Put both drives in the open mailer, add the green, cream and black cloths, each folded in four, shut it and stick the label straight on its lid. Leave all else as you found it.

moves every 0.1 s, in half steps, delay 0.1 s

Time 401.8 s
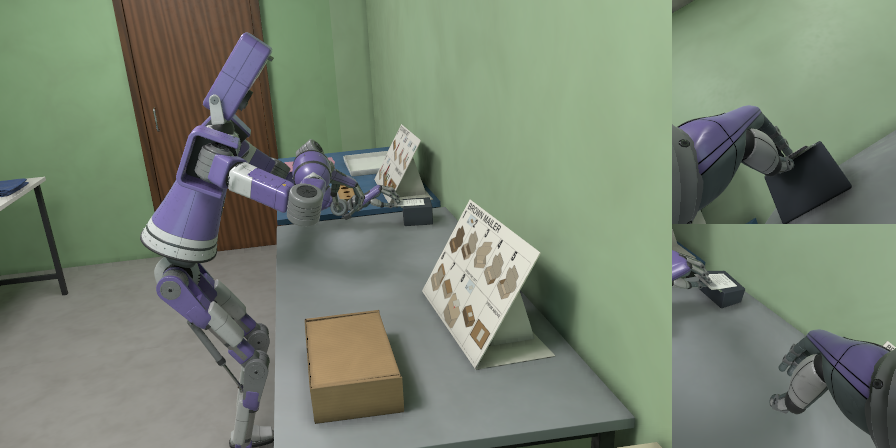C519 R498649720500600500600500510039t515520624i521573626m504574625r488574622e469621645 L545676806590544493456590504001t515461625i521445626m504445625r488443621e430640828

Lt500494498i500504498m500501499r500507500
Lt501488495i500506497m500501498
Lt501483493i500509496m500502497
Li499509497m500504498r500503499
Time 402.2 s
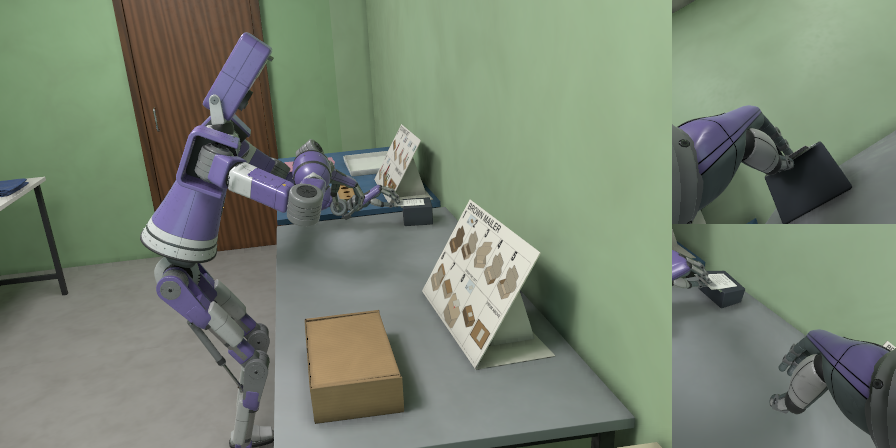C519 R498649720500600500600500510039t515520624i521573626m504574625r488574622e469621645 L545676806590544493457590504000t515460625i521446626m504446625r487448622e430640828

L500498500
L502496499m500503499r501504498
L502490499t502486495
L503486501
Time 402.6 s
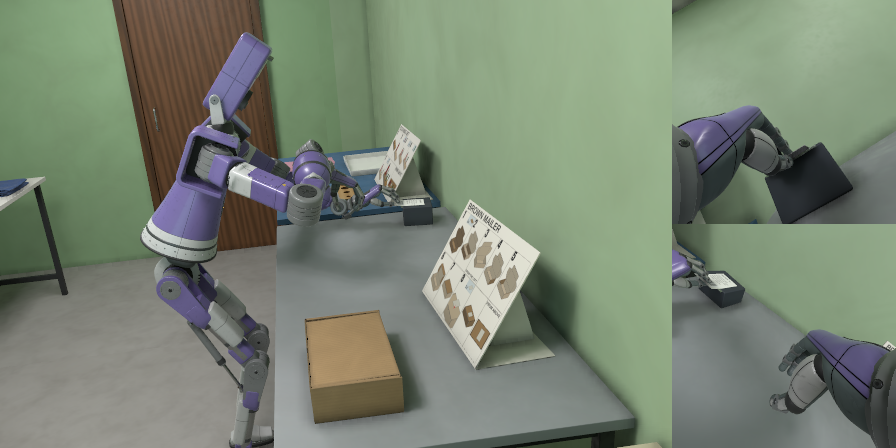C519 R498649720500600500600500510039t515520624i521573626m504574625r488574622e469621645 L545675806590544493457590504000t515459624i521447626m504446625r487449622e430640828

L503484501
L502484499
L502486499
L502490499
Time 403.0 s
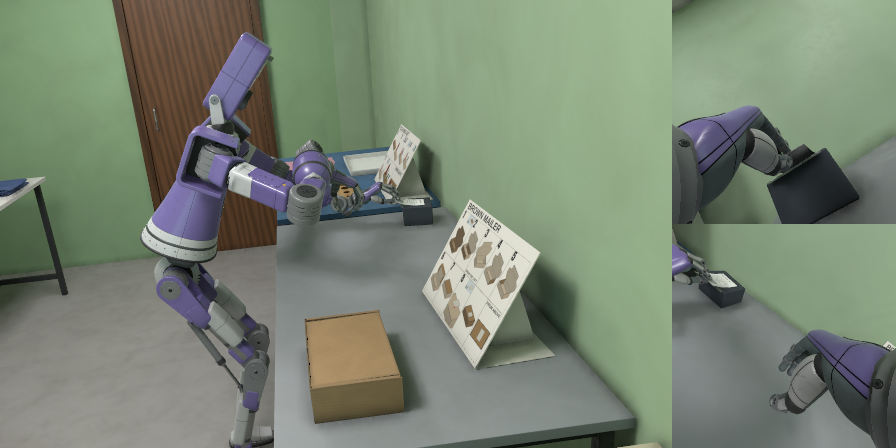C519 R498649720500600500600500510039t515520624i521573626m504574625r488574622e469621645 L545672806590544493456590504000t515458624i521447626m504446625r488451621e429639829

Lr499500500
hold
hold
L501496502
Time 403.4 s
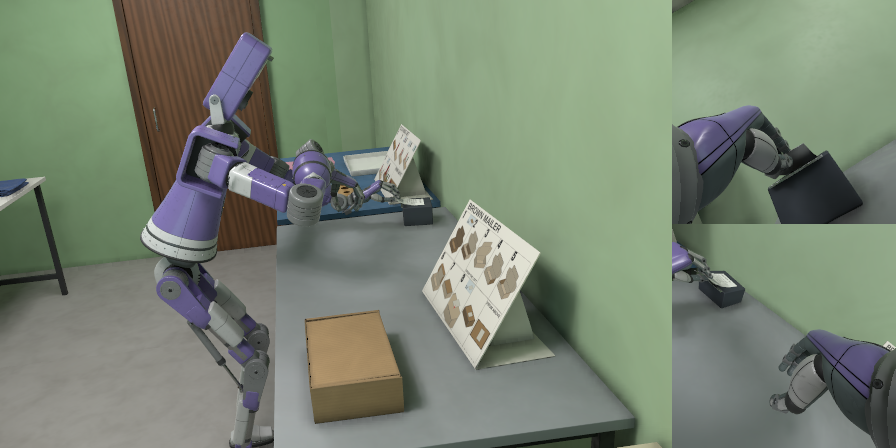C519 R498649720500600500600500510039t515520624i521573626m504574625r488574622e469621645 L546671806590544493456590504000t515458624i521447626m504446625r487451621e429639829

L503490501
L504484500
L504480500
L504476500
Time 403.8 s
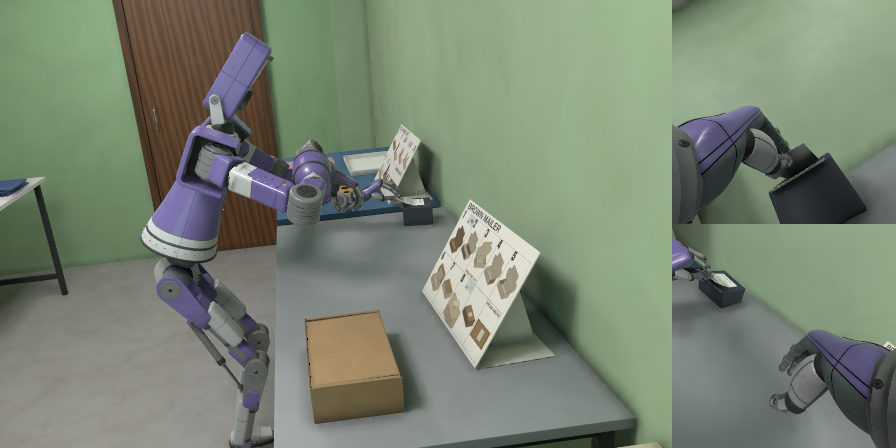C519 R498649720500600500600500510039t515520624i521573626m504574625r488574622e469621645 L546669806590544493457590504000t515458624i521447626m504446625r487451621e429638830

L504474500
L506474499
L505476498e503486507
L504482498
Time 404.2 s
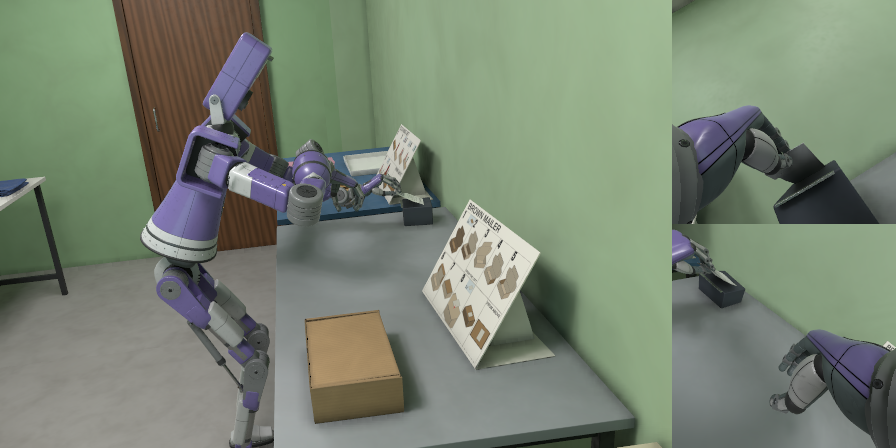C519 R498649720500600500600500510039t515520624i521573626m504574625r488574622e469621645 L547664806590544493456590504000t515457624i521447626m504446625r487451621e429636831

L503488501
hold
L501496502
L500498500t501488496i500509496m500504498r501501500
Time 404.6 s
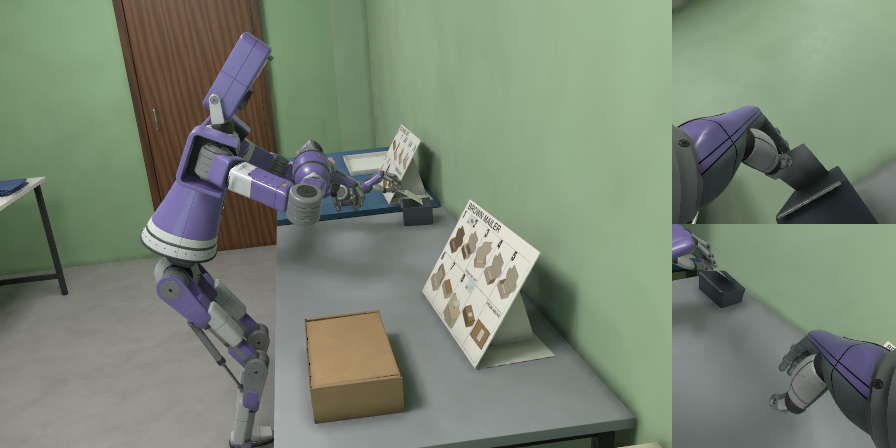C519 R498649720500600500600500510039t515520624i521573626m504574625r488574622e469621645 L548662806590544493456590504000t515457624i521447626m504446625r487451621e429635832

hold
hold
L500496500
L500490500
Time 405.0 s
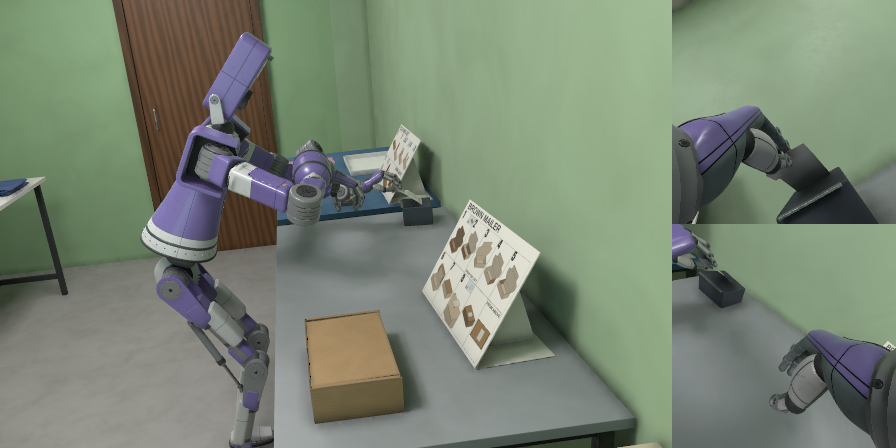C519 R498649720500600500600500510039t515520624i521573626m504574625r488574622e469621645 L548661806590544493456590504000t515457624i522447625m504446625r488452621e429635832

L502482499
L502476499
L502474499
L500474500
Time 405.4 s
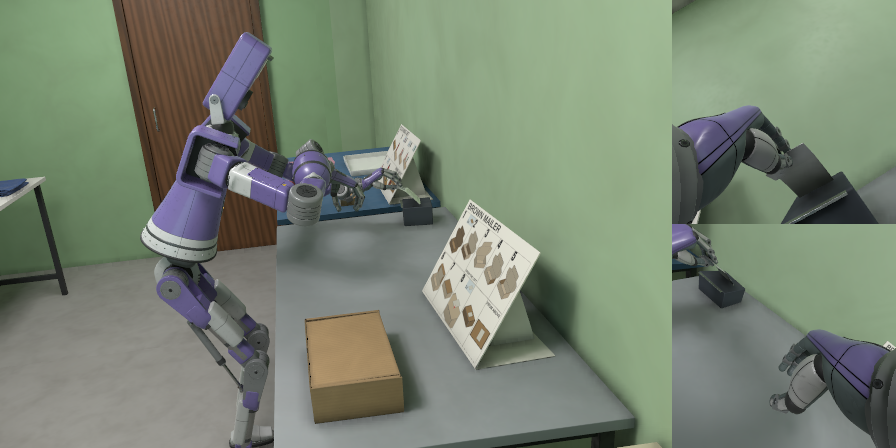C519 R498649720500600500600500510039t515520624i521573626m504574625r488574622e469621645 L548658806590544493456590504000t515457624i522447625m504446625r488452621e429634833

L500480500
L501486502
L502492499
hold
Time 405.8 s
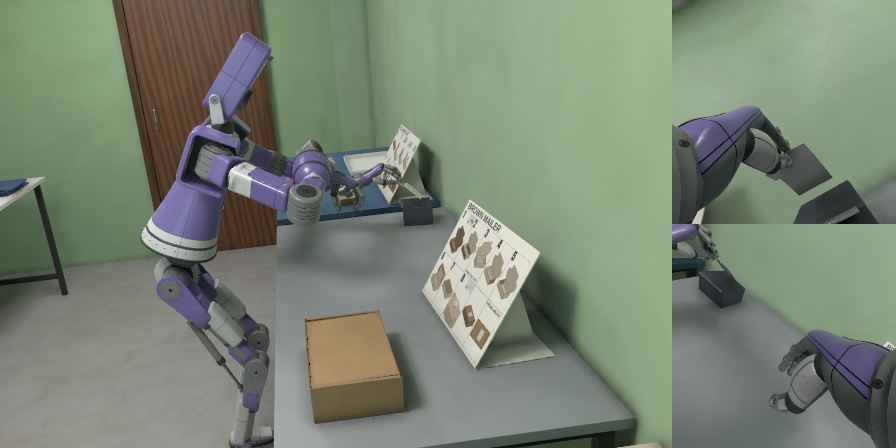C519 R498649720500600500600500510039t515520624i521573626m504574625r488574622e469621645 L548654806590544493456590504000t515457624i522447625m504446625r488452621e428633834

hold
hold
R504500498500496500500 L494498496
R510500493500492500500 L489498490
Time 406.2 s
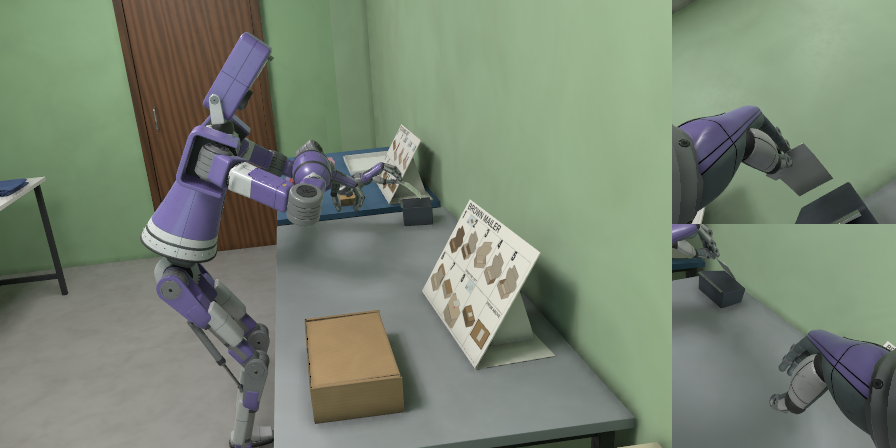C519 R498649720500600500599500511039t515520624i521573626m504574625r488574622e469621644 L548653805590544493456590504000t515457624i522447625m504446625r488452621e428633834

R517502488500486500500 L481496482498498501500
R520502486500480500500 L473494475498496501500
R526502484500476500500 L467492467501496502500
R529502482500474500500 L465492461501496502500
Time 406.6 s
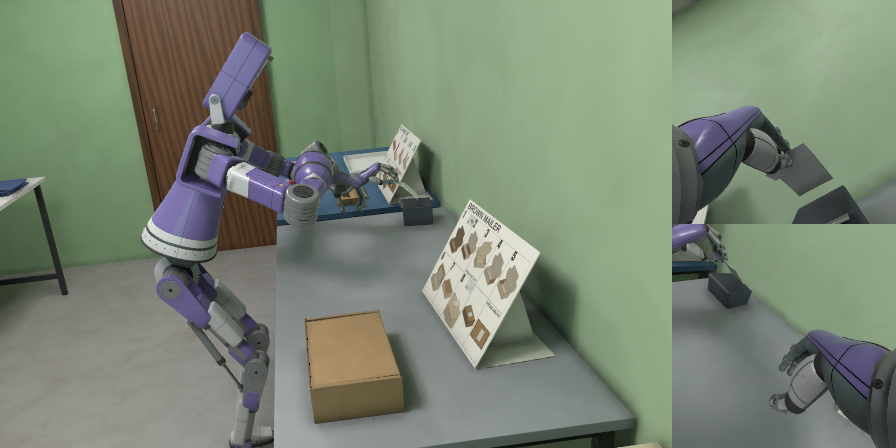C519 R501649718500600500598500521039t515520624i521573626m504574625r488574622e467620641 L544652801590544494456590503000t515457624i522447625m504446625r488452621e426633835

R529502482502472499500 L466492458500496500500
R528502485502472499500 L467494456500496500500e493502503
R527502488500472500500 L468492453500496500500
R530502489500472500500 L467494451501496502500
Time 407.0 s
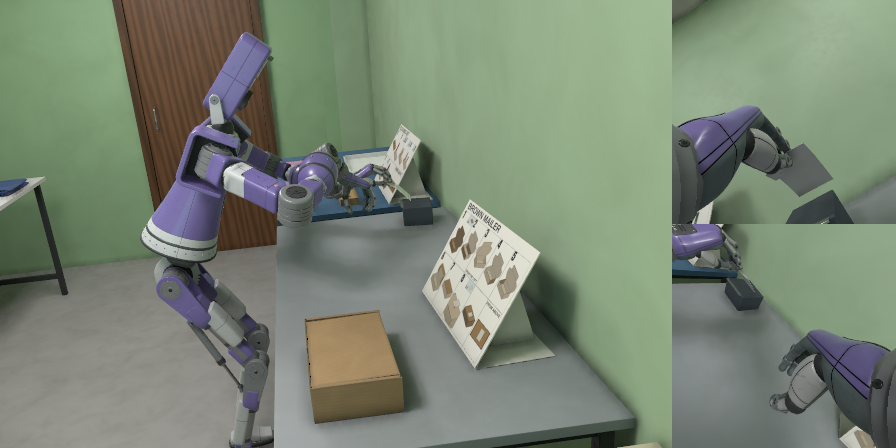C519 R507650715500600500592500540039t515520624i521573626m504574625r488574622e463618634 L537651793589545497455589502000t515457624i522447625m504446625r488452621e423634836

R529500491500472500500 L469494450501496502500
R526502495502474499500 L471496450500496500500
R525502497502474499500 L471498445500496500500
R526504499500474500500 L471500445500494500500
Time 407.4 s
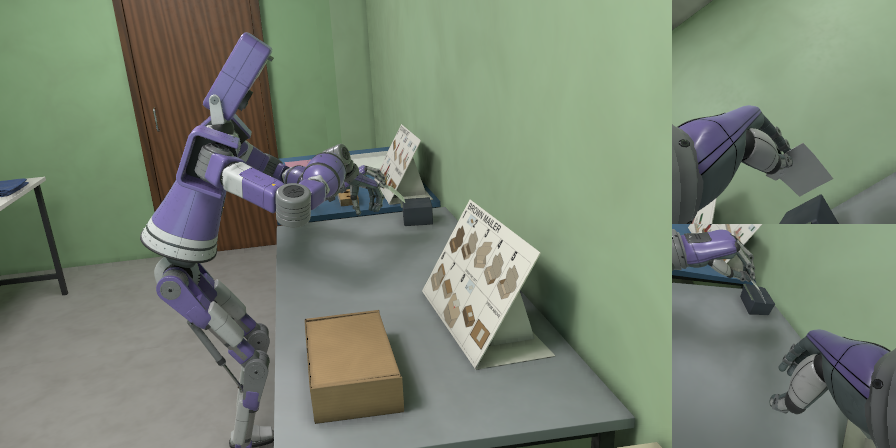C519 R513650713500600500582500557039t515520624i521573626m504574625r488574622e462617632 L530650783589545500455589500000t515457624i522447625m504446625r488452621e422636835

R526502499499476498500 L473498444498494501500
R525502502500476500500 L473500440498494501500
R524502500500476500500 L474498437501494502500
R524502500500476500500 L476498436501494502500
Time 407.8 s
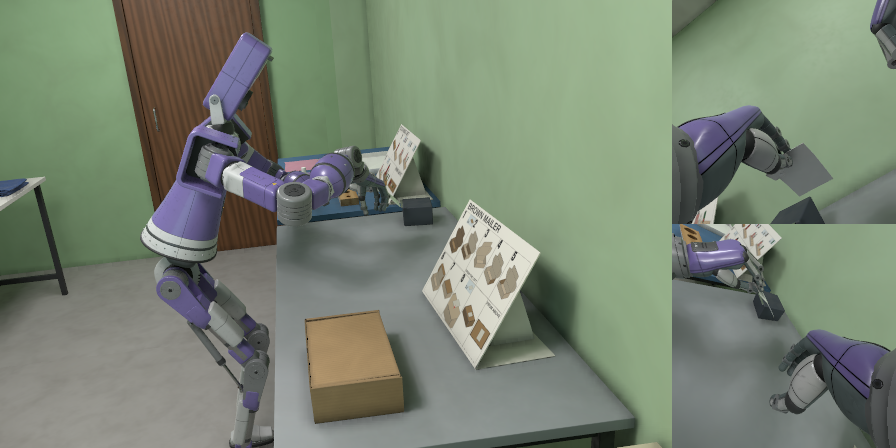C519 R518651713500600500570500571039t515520624i521573626m504574625r488574622e463616633 L524650771589546503454589498000t515457624i522447625m504446625r488452621e424642830

R524502500500476500500 L477500436500494500500e520530458
R525502502500476500500e511492510 L478500431500494500500
R525502502500476500500 L479500428500494500500
R522502501502476499500 L479498428500494500500
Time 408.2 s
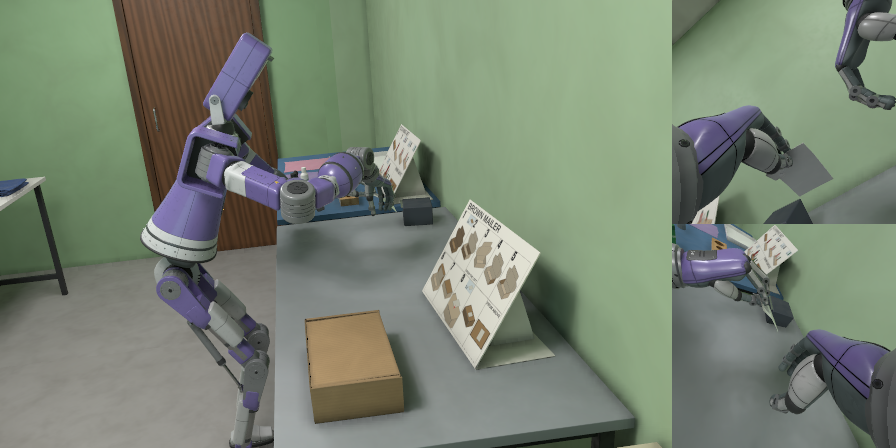C519 R523651713499600500557500582039t515520624i521573626m504574625r488574622e465615635 L519649757588546507454589496000t515457624i522447625m504446625r488452621e428648821

R520500500502478499500 L480500432500494500500
R516502502499480498500 L484500441501494502500
R513502501499486498500 L488500455
R510502502500490500500 L492500468500498500500
